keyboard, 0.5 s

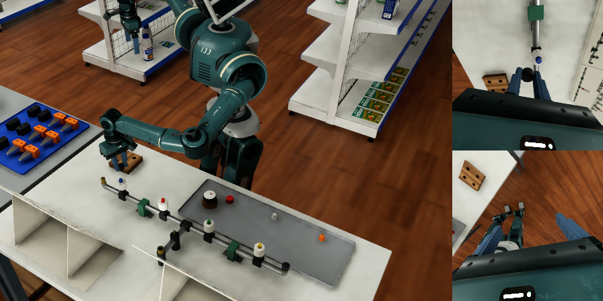R -381 901 1747, 0 100 0, -44 0 90, 110. L -370 1119 1235, 1 100 1, -74 2 -67, 24. Base. Camera 2127, 1 65 76, 100 -1 0

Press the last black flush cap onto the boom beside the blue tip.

L> a64 f44 w7 x11
